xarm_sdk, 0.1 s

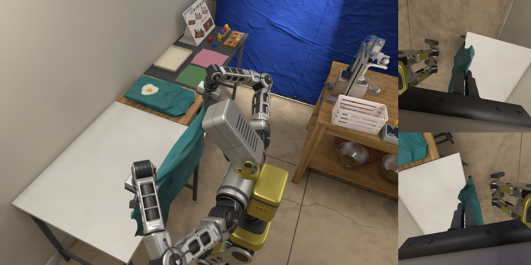R 351 -298 407, 14 0 -99, -99 0 -14, 4. L 351 295 406, 14 0 -99, 99 0 14, 5. Base. Camera -45 737 1385, 26 -63 -73, -91 -42 4
right.set_servo_cartesian([350.8, -297.9, 406.8, -171.9, 0.0, -89.8])
right.set_gripper_position(34)
left.set_servo_cartesian([350.5, 294.6, 406.0, 171.9, 0.0, 90.1])
left.set_gripper_position(36)
base.move(0.0, 0.0, 0.0)

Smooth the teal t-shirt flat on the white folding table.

right.set_servo_cartesian([350.5, -297.6, 380.2, -173.0, -0.1, -89.8])
right.set_gripper_position(0)
left.set_servo_cartesian([350.4, 295.8, 379.6, 173.0, 0.2, 90.1])
left.set_gripper_position(0)
base.move(0.1, 0.0, 0.0)
